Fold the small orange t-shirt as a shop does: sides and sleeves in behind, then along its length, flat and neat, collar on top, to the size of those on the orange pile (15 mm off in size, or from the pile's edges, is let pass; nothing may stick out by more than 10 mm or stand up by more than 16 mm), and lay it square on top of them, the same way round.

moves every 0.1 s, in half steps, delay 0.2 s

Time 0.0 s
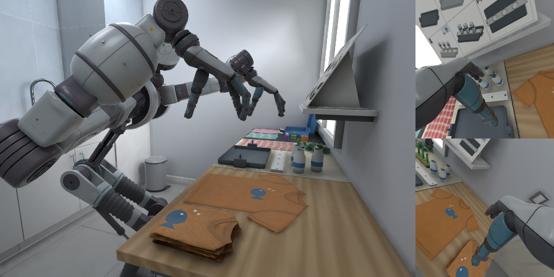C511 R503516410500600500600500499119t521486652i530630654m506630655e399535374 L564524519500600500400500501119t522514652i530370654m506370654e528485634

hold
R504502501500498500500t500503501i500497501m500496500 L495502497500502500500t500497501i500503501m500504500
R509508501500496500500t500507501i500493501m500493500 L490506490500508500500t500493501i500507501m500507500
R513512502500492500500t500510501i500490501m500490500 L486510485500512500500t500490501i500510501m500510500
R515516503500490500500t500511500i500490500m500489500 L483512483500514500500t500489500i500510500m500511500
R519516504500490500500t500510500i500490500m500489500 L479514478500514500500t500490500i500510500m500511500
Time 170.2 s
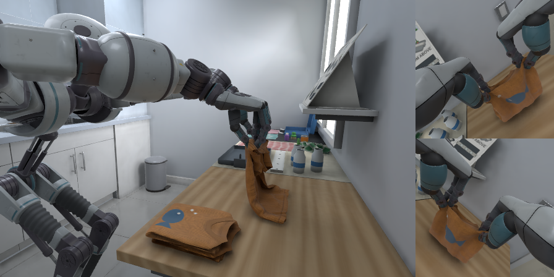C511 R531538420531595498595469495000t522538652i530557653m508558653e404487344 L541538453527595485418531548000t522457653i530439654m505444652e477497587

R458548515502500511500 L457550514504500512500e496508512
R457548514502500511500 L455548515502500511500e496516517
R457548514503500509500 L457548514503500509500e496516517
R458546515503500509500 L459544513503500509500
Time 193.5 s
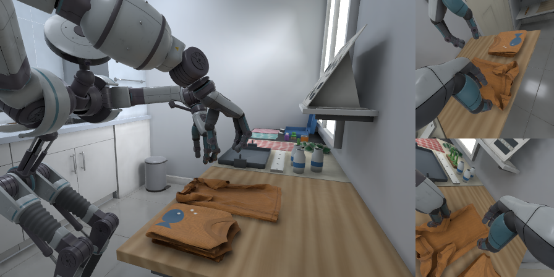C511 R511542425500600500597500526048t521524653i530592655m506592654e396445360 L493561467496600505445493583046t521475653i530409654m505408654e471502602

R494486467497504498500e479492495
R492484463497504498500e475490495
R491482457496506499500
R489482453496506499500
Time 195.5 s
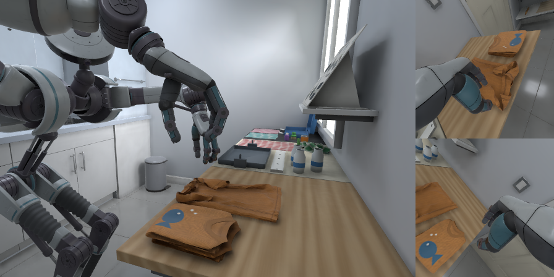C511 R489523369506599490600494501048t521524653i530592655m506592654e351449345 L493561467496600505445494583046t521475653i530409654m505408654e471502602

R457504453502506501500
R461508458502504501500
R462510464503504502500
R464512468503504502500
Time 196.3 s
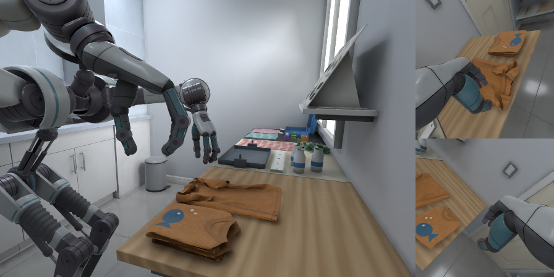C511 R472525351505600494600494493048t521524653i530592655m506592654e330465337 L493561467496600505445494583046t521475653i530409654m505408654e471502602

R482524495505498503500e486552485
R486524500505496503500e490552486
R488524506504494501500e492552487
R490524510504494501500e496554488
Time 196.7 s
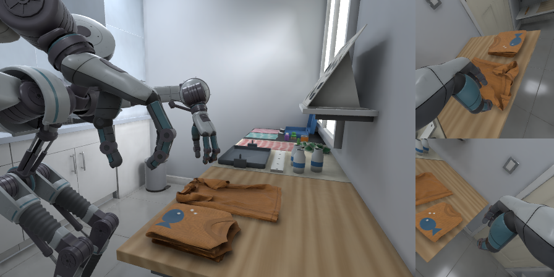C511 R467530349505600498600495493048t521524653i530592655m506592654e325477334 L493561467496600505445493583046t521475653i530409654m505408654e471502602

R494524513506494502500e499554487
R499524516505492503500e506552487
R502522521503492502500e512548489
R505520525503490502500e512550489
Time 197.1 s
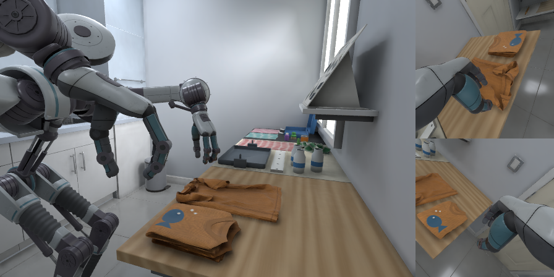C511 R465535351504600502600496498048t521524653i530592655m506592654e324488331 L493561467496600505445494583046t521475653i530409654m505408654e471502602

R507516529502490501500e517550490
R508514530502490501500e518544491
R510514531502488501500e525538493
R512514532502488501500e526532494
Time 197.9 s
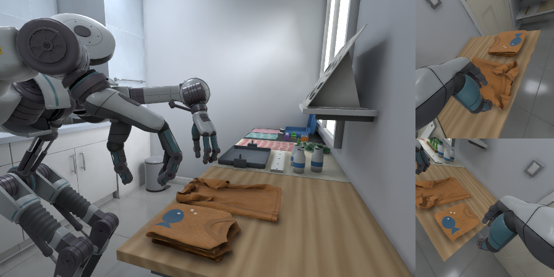C511 R468542363502600506599497513048t521524653i530592655m506592654e332505328 L493561467496600505445493583046t521475653i530409654m505408654e471502602

R513504533499488502500
R513502533499488502500e532520495
R512502532497490501500e528512498 Le502496501
R511498530498490499500e524506497
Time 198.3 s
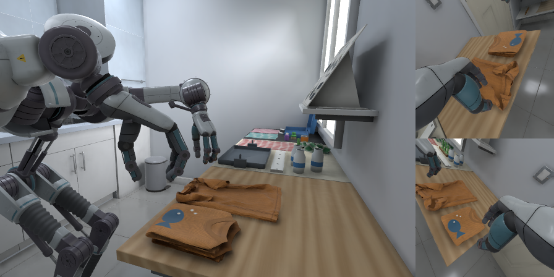C511 R470543370501600505598498522048t521524653i530592655m506592654e338511327 L493561467496600505445493583046t521475653i530409654m505408654e471502602

R510498531498490499500e527508499
R511496527497490501500e526506498
R509500523497492501500
R509496523497492501500
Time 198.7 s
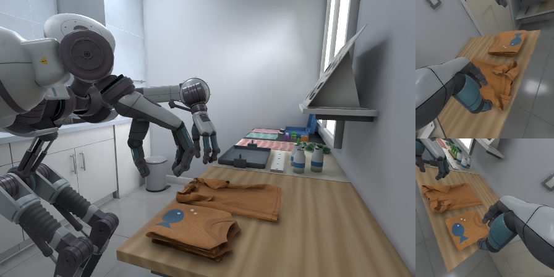C511 R473543377501600504596498529048t521524653i530592655m506592654e344513327 L493561467496600505445493583046t521475653i530409654m505408654e471501602

R507498522497492501500
R506498519497492501500
R504498515e514496500
R505496513500496500500
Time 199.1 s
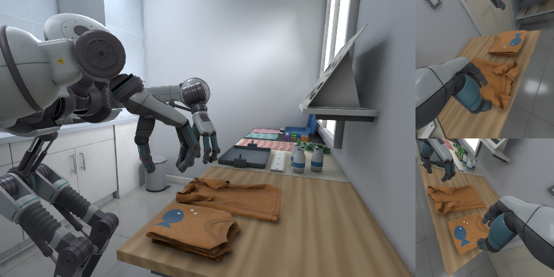C511 R474543382500600502594499535048t521524653i530592655m506592654e349515327 L493561467496600506445493583046t521475653i530409654m505408654e471501602

R504496512498496499500
R502500508
R501500506500498500500
hold
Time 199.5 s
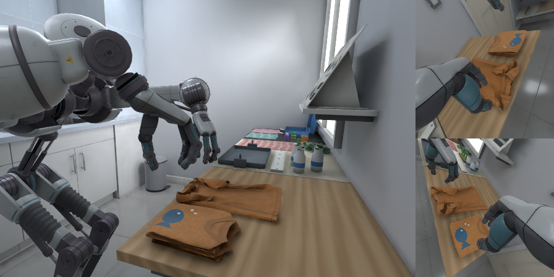C511 R475542385500600500592500539048t521524653i530592655m506592654e352515327 L493561467496600505445493583046t521475653i530409654m505408654e471501602

R502500501
hold
hold
hold
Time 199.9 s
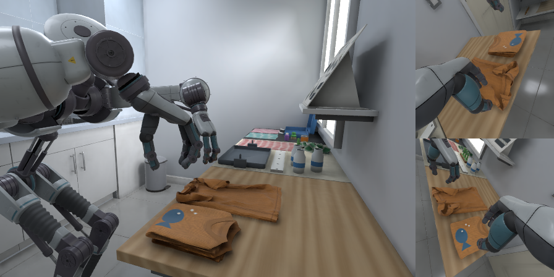C511 R476542386500600500592500539048t521524653i530592655m506592654e352515327 L493561467496600505445493583046t521475653i530409654m505408654e471501602

hold
R498500499
R497502498
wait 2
R500500500
hold
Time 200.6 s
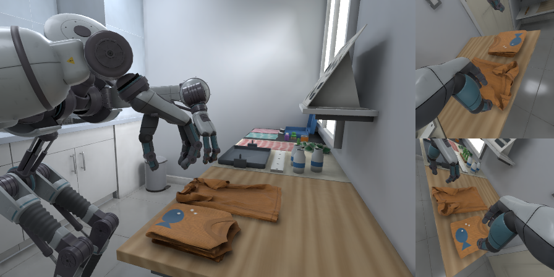C511 R475542385500600500592500539048t521524653i530592655m506592654e352515327 L493561467496600505445493583046t521475653i530409654m505408654e471501602

hold
R510500507500498500500 L503500499500502500500
R521502515 L507500497502506501500
R532504520500496500500 L509502497502508501500
R537506523500496500500 L511502495500510500500
R540506527500496500500e551512506 L512502494500512500500
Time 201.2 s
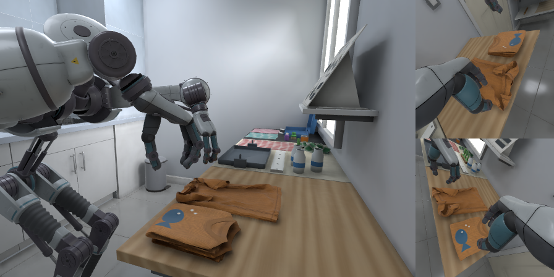C511 R477542387500600500592500540048t521524653i530592655m506592654e355516327 L494561467496600506447493584046t521475653i530409654m505408654e471501601

R543506532500496500500e559510509 L512500494500514500500
R548506536498494499500e563512511 L513500495500514500500
R552510538498494499500e567514515 L513502495500516500500
R555512540500494500500 L515504493502516501500
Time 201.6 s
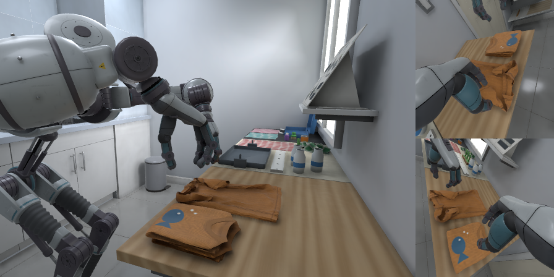C511 R486543392500600500590500543048t521524653i530592655m506592654e366518328 L496562466497600507454492589046t521475653i530409654m505408654e472502600

R558514542500494500500 L516504491502518501500
R561514545500492500500 L518502491500518500500
R564516549501492498500 L517506492500520500500
R564518551499492497500 L516508494502520501500
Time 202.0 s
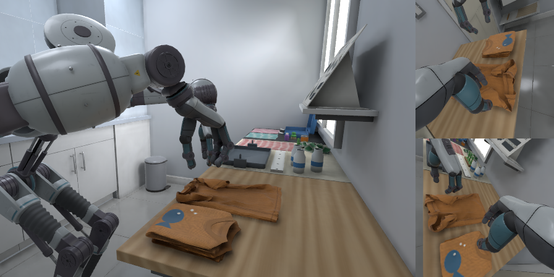C511 R497546401499600500588500547048t521524653i530592655m506592654e381522332 L499562465497600508466491593046t521475653i530409654m505408654e473504598

R566522553498492499500 L517506492502522501500
R569522552500492500500e576510538 L517506490502522501500
R567522554501492498500 L517508490500522500500
R566522555499492497500 L517510492500522500500e508508478
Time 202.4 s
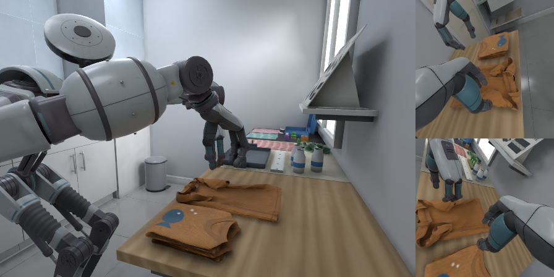C511 R511550411499600500585501553048t521524653i530592655m506592654e397526339 L503563463498600509480490598046t521475653i530409654m505408654e475507594

R565526557499492497500 L517510492503522499500
R568528559499492497500 L518508491503522499500
R572532562501492498500 L518514491503520499500
R576536567501494498500 L518516491503520499500
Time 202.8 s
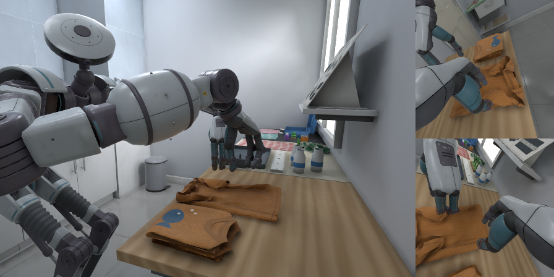C511 R525554423500600500582500558048t521524653i530592655m506592654e413529348 L507565461500599511497489599046t521475653i530409654m505408654e476509590

R573538570499494497500e569512562 L516518491503520499500
R568540567499494497500 L515518493501518498500
R563538560499494497500 L512518494503518499500
R552540551499494497500 L506518495502518501500
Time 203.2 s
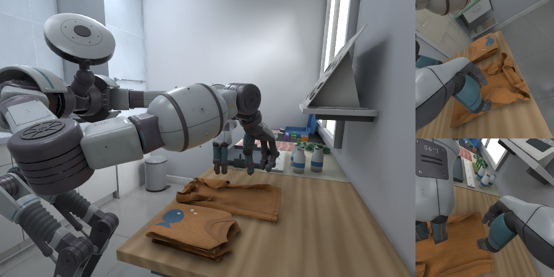C511 R541562437500600500578500562048t521524653i530592655m506592654e428532361 L511568459502599513512487598046t521475653i530409654m505408654e478512584

R542538541501494498500 L505520496502514501500
R530536528501494498500 L502520497500508500500e502506489
R521532519 L501518498501504498500
R511530512499496497500 L500518500
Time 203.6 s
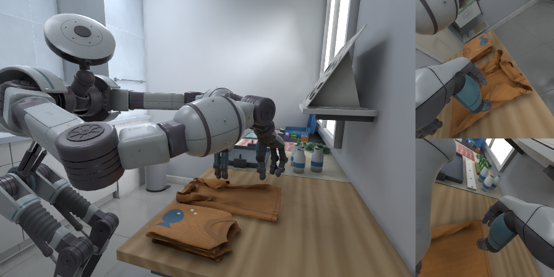C511 R552570448500600501575500566048t521524653i530592655m506592654e438536373 L512573458503599513524486596046t521475653i530409654m505408654e479516580

R507530507 L498518499500502500500
R505526506 L500518500
R505524506 L500518500500502500500
R505522503 L500518500
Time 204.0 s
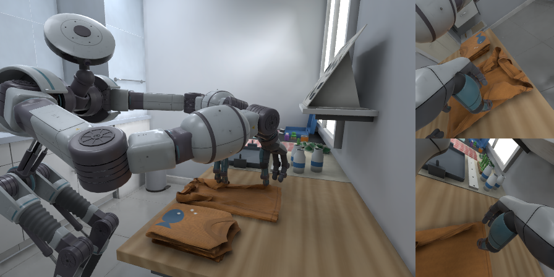C511 R556577452501600501573499568048t521524653i530592655m506592654e440539377 L513576458504599514526486595046t521475653i530409654m505408654e480517579

R503520502e501504503 L500516500
R503518502e500500500 L500514500
R502516501500498500500 L500512500500502500500
R500514500 L500512500
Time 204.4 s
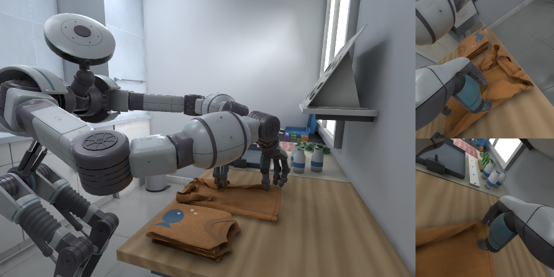C511 R557582453501600501573499568048t521524653i530592655m506592654e441541379 L513580458504599514527486595046t521475653i530409654m505408654e479519578

R500512500 L500510500
L500506500
hold
hold
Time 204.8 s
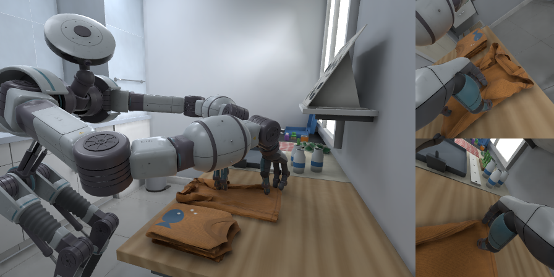C511 R557585453501600501573499569048t521524653i530592655m506592654e441542379 L513583458504599514528486595046t521475653i530409654m505408654e479521578

R500500500
L500502500
R500504500 L500504500
R500508500 L500504500
R500510500 L500506500
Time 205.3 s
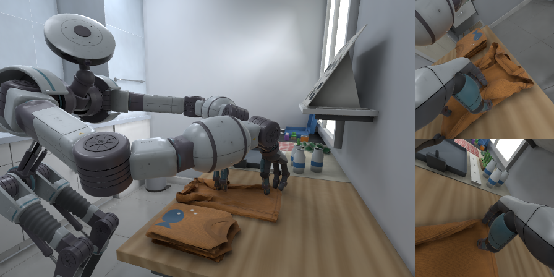C511 R557585453501600501573499569048t521524653i530592655m506592654e441542379 L513583458504599514528486595046t521475653i530409654m505408654e479521578

R500508500 L500506500
R500506500
hold
hold
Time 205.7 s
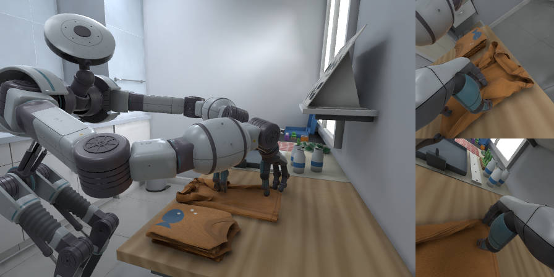C511 R557587453501600501573499569048t521524653i530592655m506592654e441543379 L513584458504599514528486595046t521475653i530409654m505408654e479522578

Rt500504500i500497500m500497500 Lt500496500i500502500m500502500
Rt500506500i500495500m500495500 Lt500494500i500504500m500504500
Li500504500
Ri500495500m500495500 Lt500496500i500504500m500504500
Rt500504500i500495500m500495500 Lt500496500i500504500m500504500
Ri500495500m500495500 Li500504500m500504500
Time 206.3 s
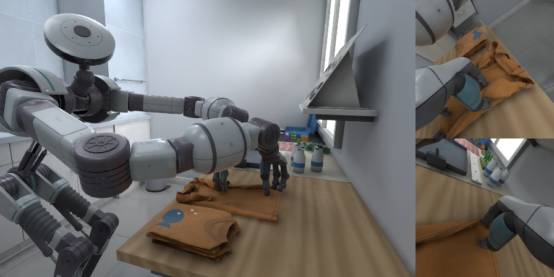C511 R557587453501600500573499569040t521528653i530588655m506588654e441543379 L512584458504599514528486595037t521470653i530413654m505412654e479522578

Rt501504500i500495500m500495500 Lt500496500i500504500m500504500
Rt501505500i500495500m500495500 Lt500496500i500504500m500504500
Ri500495500m500495500 Lt500496500i500504500m500504500
Rt500505500i500495500m500495500 Lt500496500i500504500m500504500
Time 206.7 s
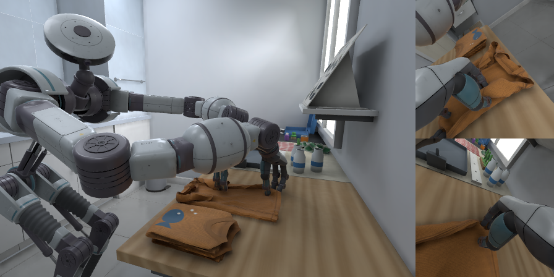C511 R557587453501600500573499569031t521530653i530582655m506582654e441543379 L512584458504599514528486595028t522466653i530418654m505417654e479522578

Rt500505500i500495500m500495500 Lt500496500i500504500m500504500
Rt500506500i500495500m500495500 Lt500496500i500504500m500504500
Rt500506500i500495500m500495500 Lt500496500i500504500m500504500
Rt500506500i500494500m500495500 Lt500496500i500505500m500504500
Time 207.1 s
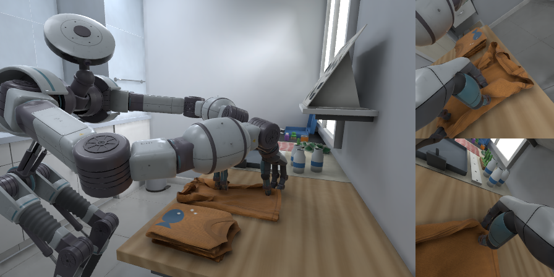C511 R557586453501600500573499569021t521534654i530576655m506575654e441543379 L512584458504599514528486595018t522461653i530422654m506422654e479522578

Rt500507500i500494500m500495500 Lt500496500i500505500m500504500
Rt500507500i500494500m500495500 Lt499496500i500505500m500504500
Rt500507499i500494499m500495500 Lt499496500i500505500m500504500
Rt500508499i500494499m500495500 Lt500495500i500505500m500504500
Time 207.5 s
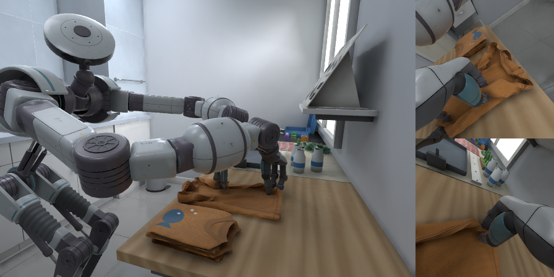C511 R557586453501600500573499569009t521540654i530569655m506569654e441543379 L512584458504599514528486595009t522456653i530428655m506427654e479522578

Rt500507499i500494499m500495500 Lt500495500i500506500m500505500
Rt501504500m500495500 Lt500494500i500506500
Rt501508498m500498499 Lt500493499i500508499m500505500
Rt502521493i499487495m500494497 Lt500496499m500505500
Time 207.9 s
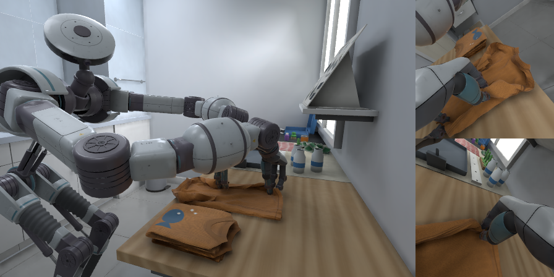C511 R557586453501600500573499569000t521544654i530565655m506564655e441543379 L512584458504599514528486595001t521454654i530432656m506432654e479522578

Rt504534486i498479490m501490494 Li500504498m500505500
Rt505537484i498476489m501489494 Lt501490497i499509497m500501499
Lt503476492i499516494m501504497
Lt504463486i498523490m501508495
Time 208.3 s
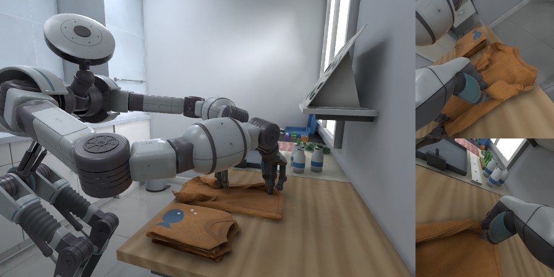C511 R557587453501600501573499569000t521546654i533563655m506562654e441543379 L512584458504599514528486595000t521455655i530435656m505437655e479522578

Lt505459482i498526488m501510495
hold
Lm501509495
hold
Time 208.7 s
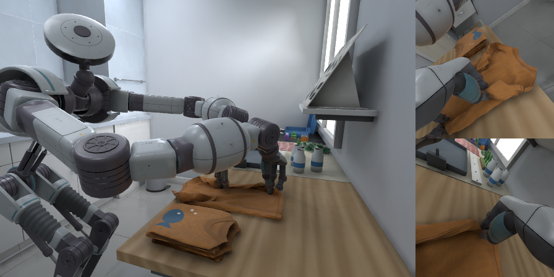C511 R557587453501600501573499569000t520546654i531563655m505562654e441543379 L512584458504599514528486595000t519453654i530436655m506437653e479522578

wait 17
R501502498 L502494501497500501500e499492504
L502484501
R501498498 L501478503497500501500
R500496500 L498476503494500501500
R500494500 L499472504494500501500
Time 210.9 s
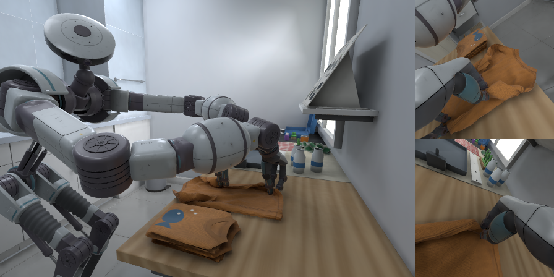C511 R557587453501600501573499569000t520546654i531563655m505562654e441543379 L513582458504599512528487595000t519453654i530436655m506437653e479520579

R502494501 L498470506493500503500
R500492500 L500470507493500503500
R500494500 L499472512493500503500
R500494500 L500474514493500503500
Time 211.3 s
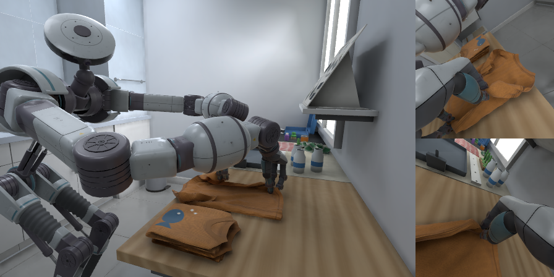C511 R557585453501600501573499569000t520546654i531563655m505562654e441542379 L512576459502600508528492596000t519453654i530436655m506437653e479520582

R500496500 L501476516492500502500e493496524
R502496501 L504478522491500503500e490498532
R502496501 L506480531489500505500
R502496504 L510484538487500505500
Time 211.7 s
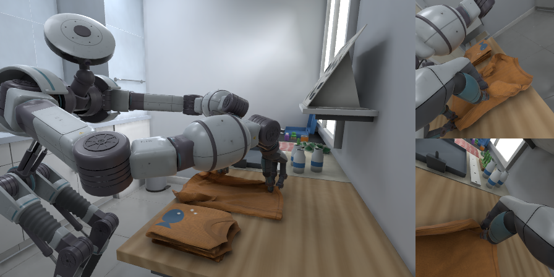C511 R557584453501600501573499569000t520546654i531563655m505562654e441542379 L512570462501600502528498596000t519453654i530436655m506437653e477519586

R502498504 L513484545487500505500
R503498507 L514486551488500504500
R503498507 L514490553488500504500e478512550
R504498508 L514498553488500504500
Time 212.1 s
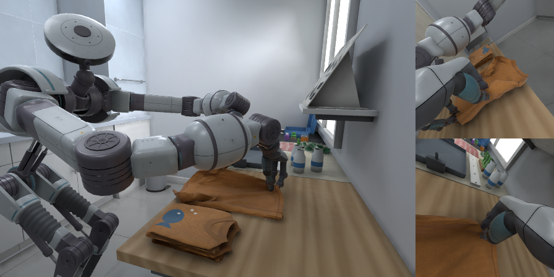C511 R557583454501600501573499569000t520546654i531563655m505562654e441541379 L514566470498600493528507596000t519453654i530436655m506437653e474522595

R506500509 L515500552488500504500
R508500513 L515504552488500504500
R510500517 L516508555489500505500
R511498520 L514510553489500505500e478516536
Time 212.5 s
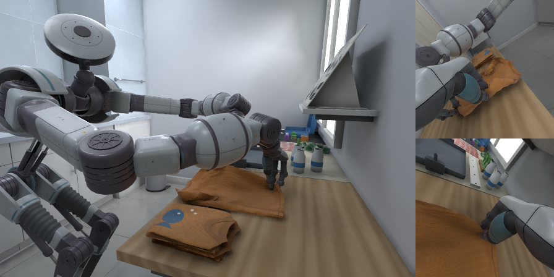C511 R558583455501600501573499569000t520546654i531563655m505562654e442541381 L517566481496599484528517595000t519453654i530436655m506437653e469526605

R512498521 L514512553489500505500e476516535
R512500521 L513514552491500503500e475520533
R512500521 L512514550491500503500e478520529
R512500521 L513512545491500503500e480516525
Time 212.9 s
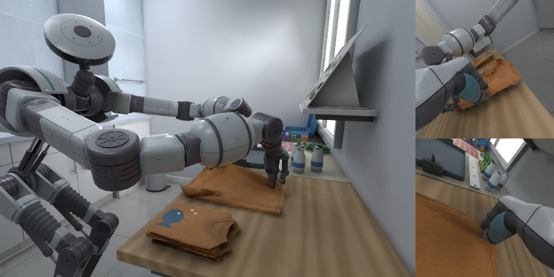C511 R561583459501600501573499569000t520546654i531563655m505562654e445541384 L520568492493597476527525593000t519452654i530436655m506437653e464530613

R512500521501500498500 L512512542491500503500e482514522
R512500521 L510512541493500503500
R511502520 L509514540493500503500
R512502521 L509512536493502503500
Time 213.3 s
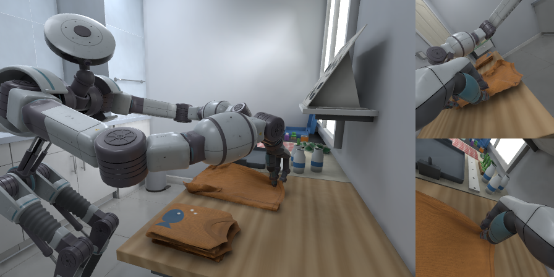C511 R564583464501600501573498569000t520546654i531563655m505562654e447540389 L523570501491595469527533591000t519452654i530436655m506437653e460534618

R512504518 L508512535493500503500
R512502518 L507510532494500501500
R510502517 L505512528494500501500
R509502516 L504510522496500502500
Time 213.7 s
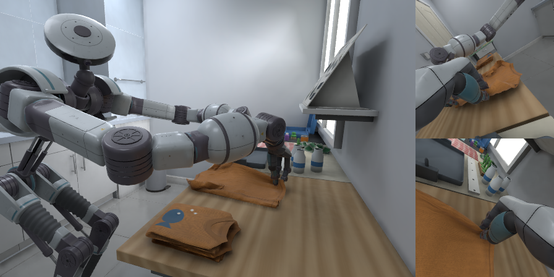C511 R566584468501600501573498569000t520546654i531563655m505562654e450541393 L525573509489593464526538589000t519452654i530436655m506437653e457537621

R508502513 L505510521496500502500e493502507
R508502510 L505508518496500502500e495498507
R506502509 L503508517
R504502505 L500504510
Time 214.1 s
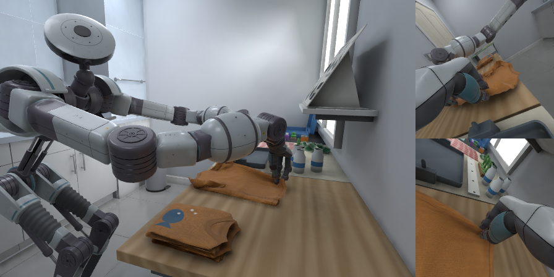C511 R568584472501600501573498569000t520546654i531563655m505562654e452540396 L526575513488591461526541587000t519452654i530436655m506437653e455539623

hold
hold
hold
hold
